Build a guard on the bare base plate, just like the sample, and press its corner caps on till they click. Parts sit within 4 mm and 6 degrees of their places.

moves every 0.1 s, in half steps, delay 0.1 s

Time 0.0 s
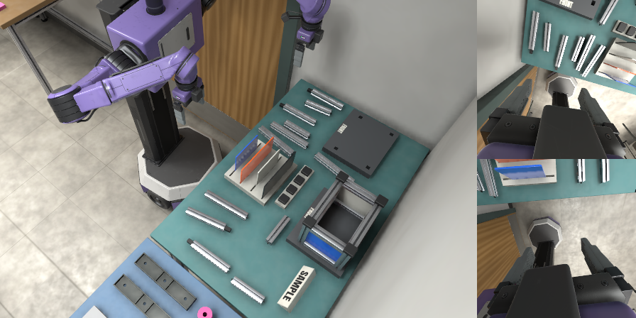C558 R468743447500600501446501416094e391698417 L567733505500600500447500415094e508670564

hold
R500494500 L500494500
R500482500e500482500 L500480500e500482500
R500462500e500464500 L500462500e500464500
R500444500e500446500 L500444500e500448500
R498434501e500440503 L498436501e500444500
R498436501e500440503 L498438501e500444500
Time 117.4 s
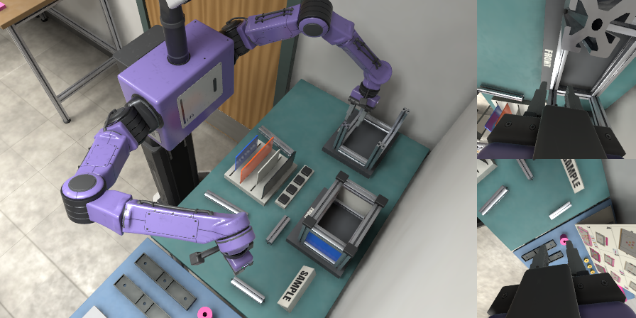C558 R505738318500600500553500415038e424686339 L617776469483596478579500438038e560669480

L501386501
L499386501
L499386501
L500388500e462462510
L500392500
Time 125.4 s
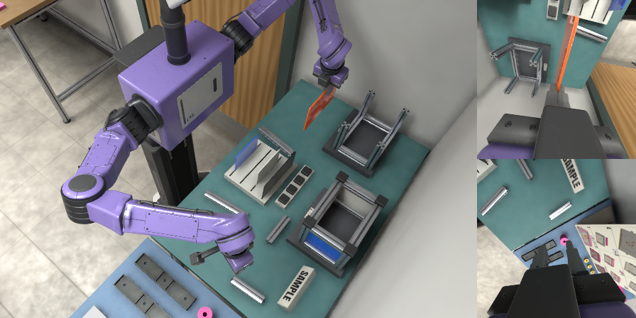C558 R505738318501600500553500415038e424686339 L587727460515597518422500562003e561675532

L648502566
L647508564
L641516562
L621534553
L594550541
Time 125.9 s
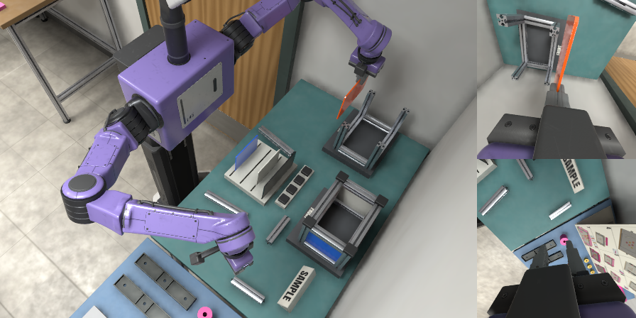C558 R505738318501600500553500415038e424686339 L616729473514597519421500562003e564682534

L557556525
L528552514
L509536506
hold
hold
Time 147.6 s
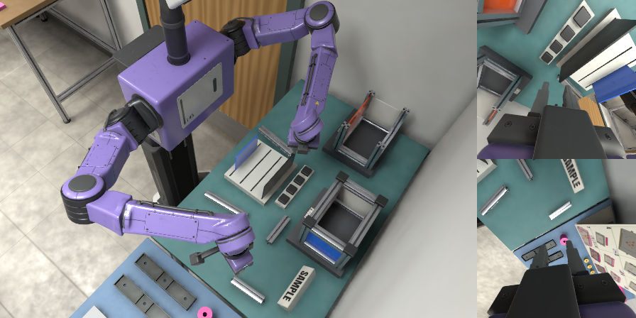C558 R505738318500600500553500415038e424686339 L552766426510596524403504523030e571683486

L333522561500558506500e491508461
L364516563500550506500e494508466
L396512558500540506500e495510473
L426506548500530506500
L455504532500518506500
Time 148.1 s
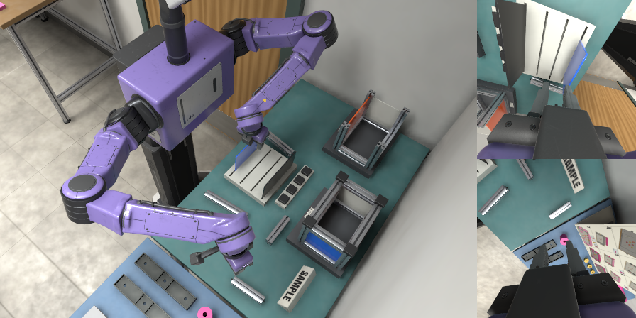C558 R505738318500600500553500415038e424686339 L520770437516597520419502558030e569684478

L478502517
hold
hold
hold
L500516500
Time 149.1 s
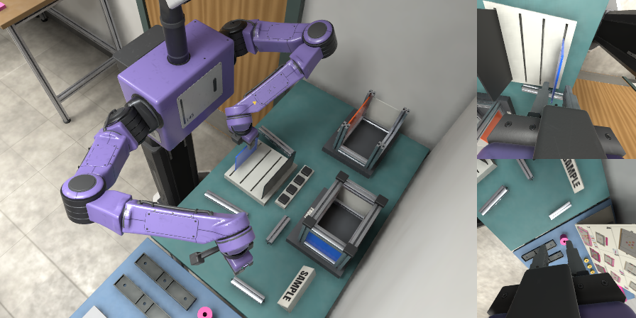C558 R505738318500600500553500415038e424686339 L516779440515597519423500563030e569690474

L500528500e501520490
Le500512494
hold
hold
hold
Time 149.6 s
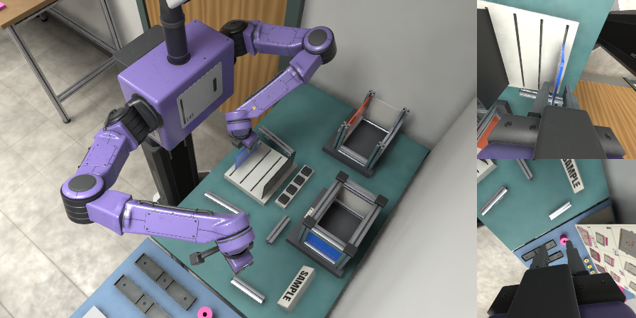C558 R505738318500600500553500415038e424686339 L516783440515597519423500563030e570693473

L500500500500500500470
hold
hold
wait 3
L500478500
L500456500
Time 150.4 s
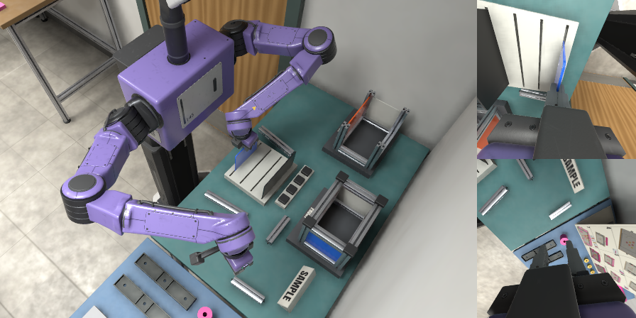C558 R505738318500600500553500415038e424686339 L516783440515597519423500563003e570693473

L503432500e496456527
L513420501e498452540
L542414502500508500500e510460571
L578414503500518503500e521474602
L613422504499532504500e529498628
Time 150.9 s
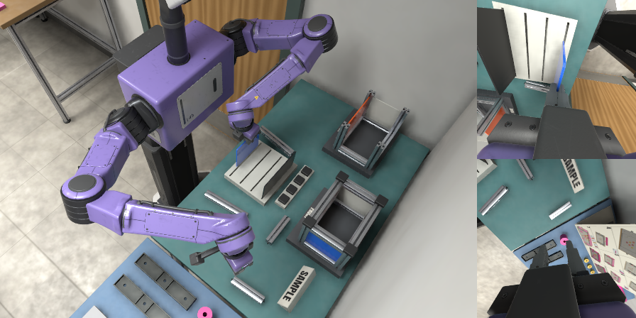C558 R505738318501600500553500415038e424686339 L520768440515597518424500565003e571684484

L633432504497546506500e529520637
L644440503497558506500e522538633
L647444503499568504500
L649446502497574503500
L649446502496576501500
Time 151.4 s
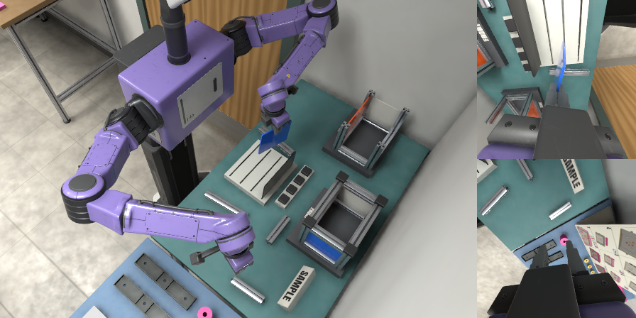C558 R505738318500600500553500415038e424686339 L547755440516598510453498588003e575691512

L650448501497576500500
L650448501497576497500e495544562
L650448503497576497500
L649446502497576494500
L650446503497576494500
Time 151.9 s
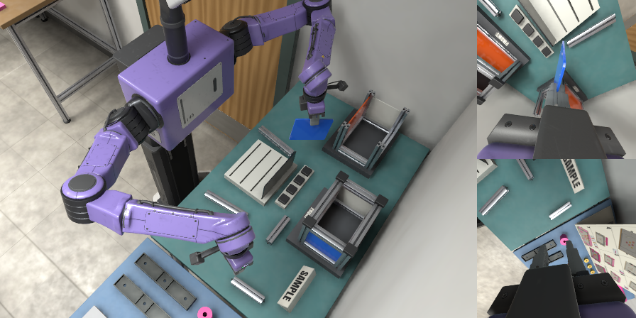C558 R505738318501600500553500415038e424686339 L577743440517599498505501600003e574699525

L649446502497576492500
L650450503497572492500
L646458502497566489500
L630482501498550490500e510518479
L606506503498532493500
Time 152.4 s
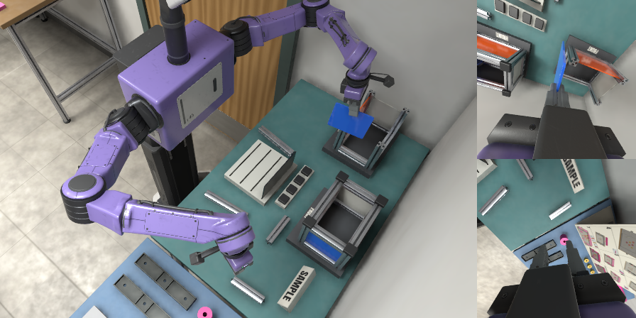C558 R505738318501600500553500415038e424686339 L608733441518598487554501584003e574701525

L568528502499516496500
L535538501
L513532501500502497500
hold
hold
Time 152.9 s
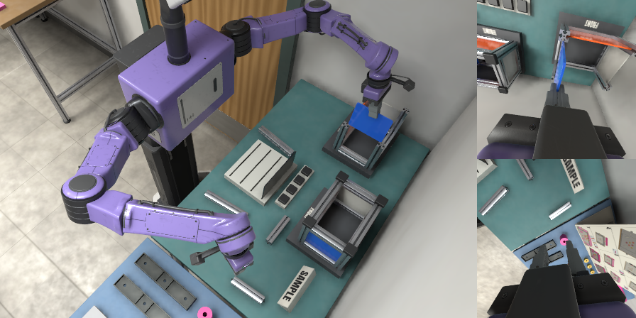C558 R505738318500600500553500415038e424686339 L619738441519597485562500579003e575705524

hold
hold
L499502499
L499504499
L497506500
L497506500
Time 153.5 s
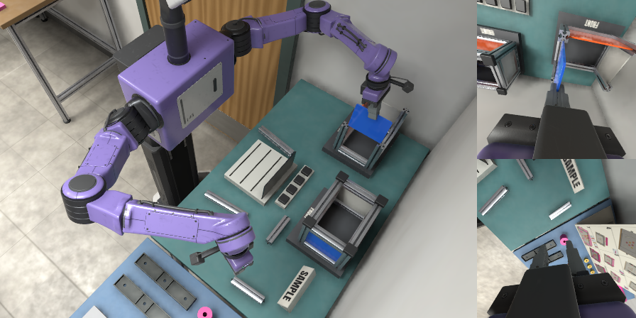C558 R505738318500600500553500415038e424686339 L619739441519597485562500578003e575705524

L497506500
L497508500
L500512500
L500514500
L500514500
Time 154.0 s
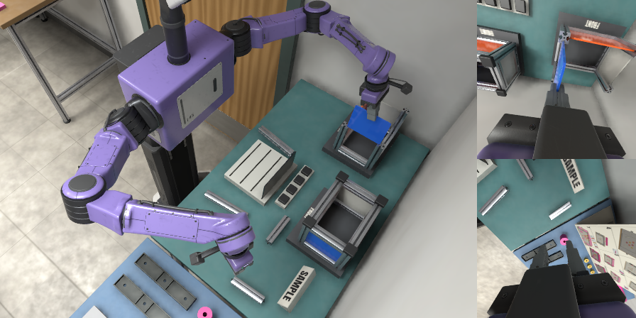C558 R505738318500600500553500415038e424686339 L619741441519597485562500578003e575706524

L500514500
L500510500
hold
hold
L499500501
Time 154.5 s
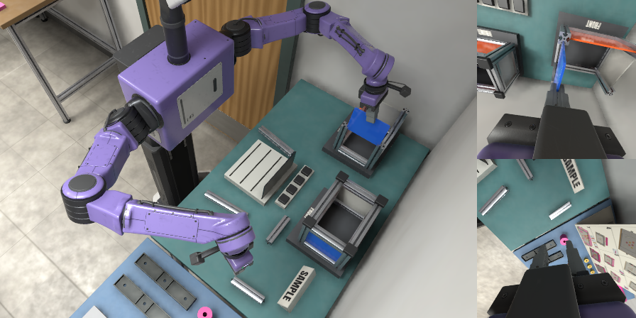C558 R505738318500600500553500415038e424686339 L619743441519597485562500578003e575706524

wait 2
L500520500
L500542500
L500564500
L500576500e500528506
L500582500e500530506
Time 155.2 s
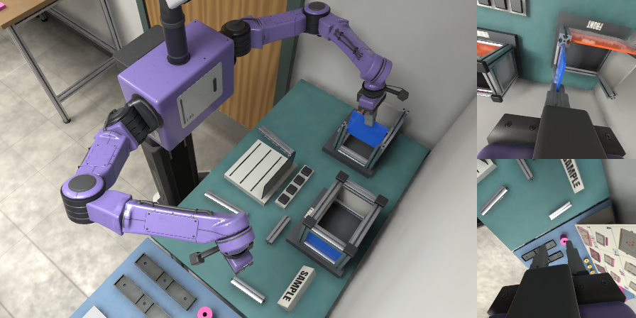C558 R505738318500600500553500415038e424686339 L619750441519597485562500578003e575709525

L499586501e497530506
L499584501500500500500e500528500
L499582501
L500572500
L500556500
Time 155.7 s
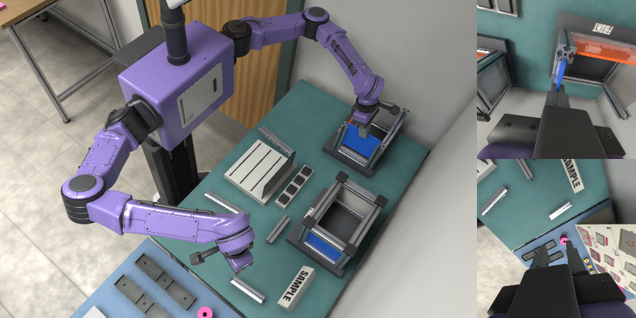C558 R505738318500600500553500415038e424686339 L619768441519597485562500579003e575715526

L499534499
hold
hold
hold
L500502500
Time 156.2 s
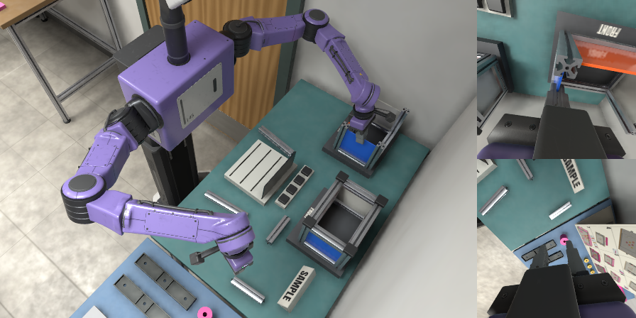C558 R505738318500600500553500415038e424686339 L619773441519597485562500578003e575716526

hold
L500500500
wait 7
L500500500500500500514
hold
hold
hold
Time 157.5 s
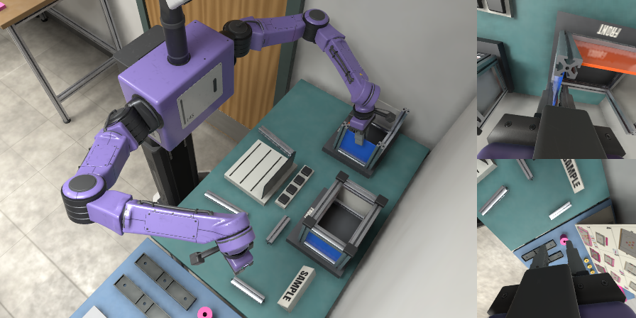C558 R505738318500600500553500415038e424686339 L619773441519597485562500578017e575716526

L500494500
L500478500
L500458500500500500513
L497436500
L487426496500496500500
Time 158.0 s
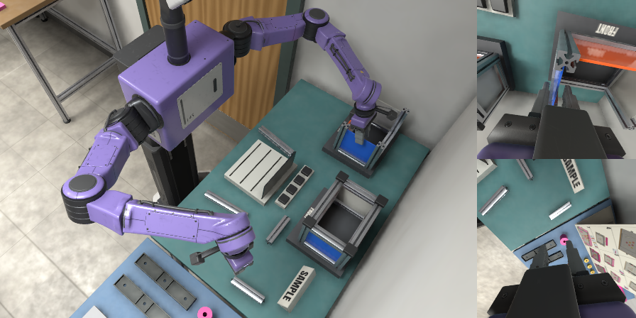C558 R505738318500600500553500415038e424686339 L619769441519597485562500578030e575715526

L453430485500486503500
L416446474500470506500
L385470466503448508500e507478476
L372490462504428510500e511480460
L371502461504416510500e513480446
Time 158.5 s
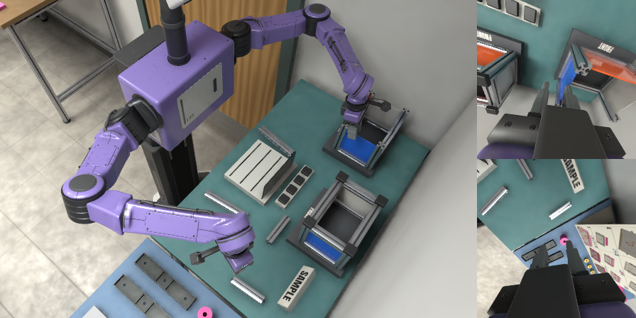C558 R505738318500600500553500415038e424686339 L602758436519598490541501591030e576709523

L372508462504410507500
L374510464503408506500
L374510464504408501500
L374510464504408499500
L374510464506408497500e496448401
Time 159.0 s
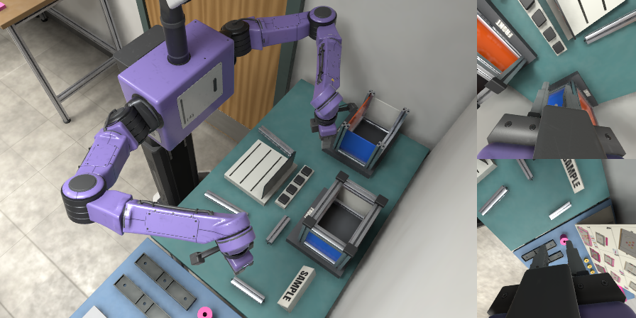C558 R505738318500600500553500415038e424686339 L579759429518598503483500599030e577703512

L375514465504406496500e487448396
L378520468504410493500e480452394
L389530471504426493500
L406542473503444494500
L439548483501468496500
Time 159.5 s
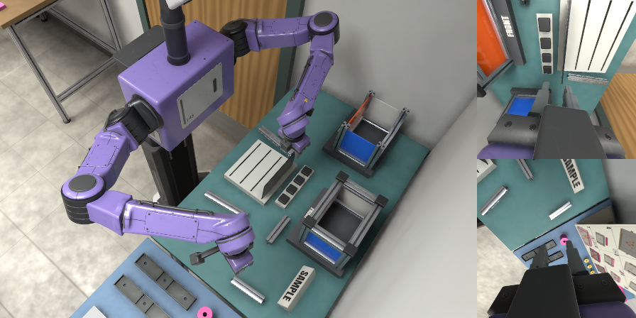C558 R505738318500600500553500415038e424686339 L552764421516597518427500569030e574691487

L467548491500484500500
L489534497
hold
hold
hold
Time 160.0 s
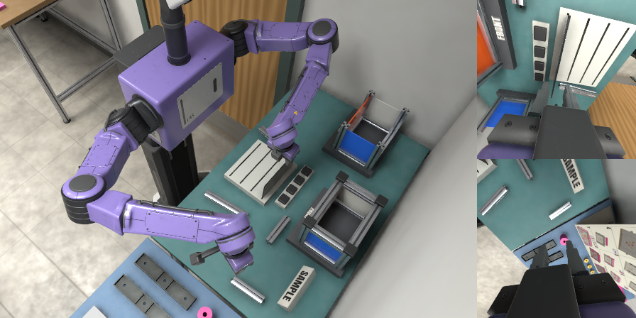C558 R505738318500600500553500415038e424686339 L548771420515597519422500563030e573693482

hold
L503516500e504514501
L503532500e504524496
L504548501e504532490
L501554501e504534490
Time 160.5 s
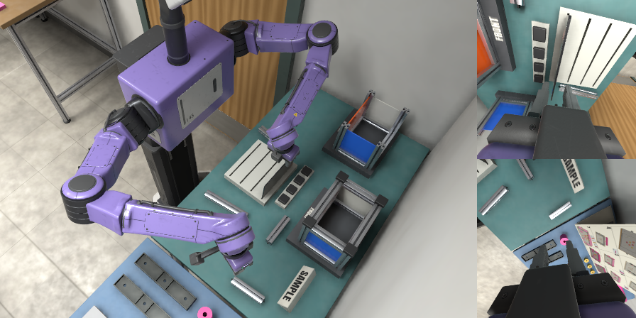C558 R505738318500600500553500415038e424686339 L548775420515597519423500563030e574696482

L500552500499500499500e503532489
L500544500e501528490
L500526500e501516496
Le500508497
L500504500
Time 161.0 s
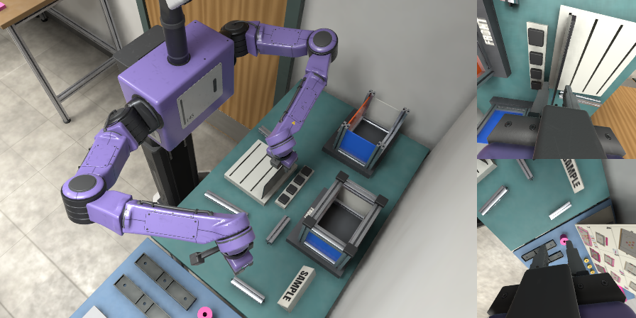C558 R505738318500600500553500415038e424686339 L548783419515597518423500563030e574701480

hold
hold
L500500500500500500470
hold
hold
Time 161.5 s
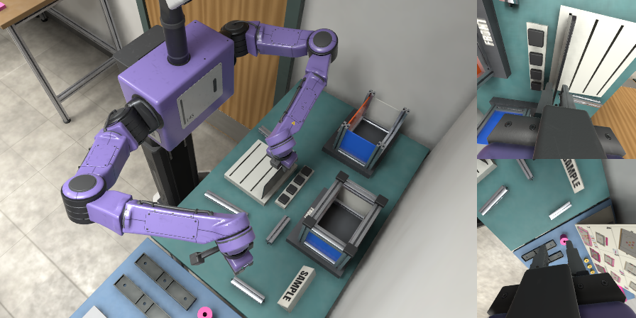C558 R505738318500600500553500415038e424686339 L548783419515597518423500563003e574701480

hold
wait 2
L501478501
L500454500
L500426500e495458511
L500406500e493450516
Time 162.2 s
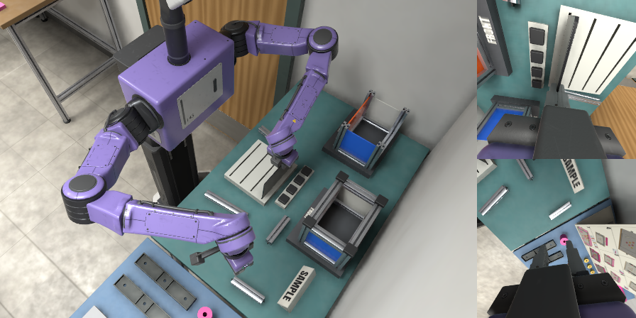C558 R505738318500600500553500415038e424686339 L548777420515597518422500563003e574697482

L500382500e489436523
L500362500e482424521
L501348501e475416526
L507342504e471416530
L528346511e472426540
